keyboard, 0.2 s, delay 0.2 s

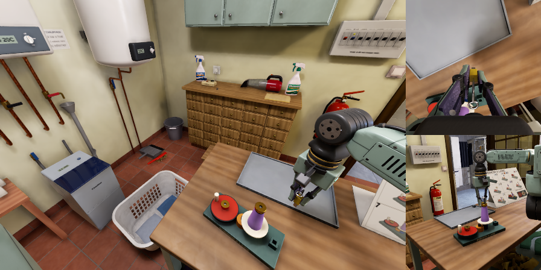R 289 409 271, 1 100 1, 55 0 -83, 16. Base. Camera 1354, 0 57 82, 100 0 0

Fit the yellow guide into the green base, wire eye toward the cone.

> a28 r2 s28 e22 x6
